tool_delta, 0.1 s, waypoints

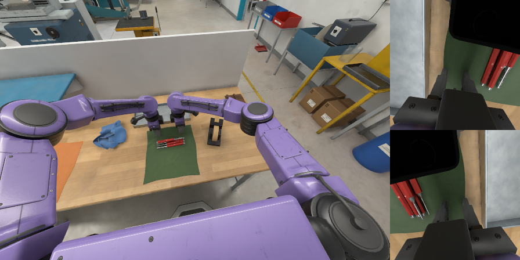R -82 613 443, 0 100 0, -18 0 98, 34. L -210 613 420, 0 100 0, 18 0 -98, 34. Base. Head -10 55. Camera 627, 0 82 57, 100 0 0

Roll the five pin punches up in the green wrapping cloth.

R500500503500500500501 L500500503500499499500 B499500500 E502497
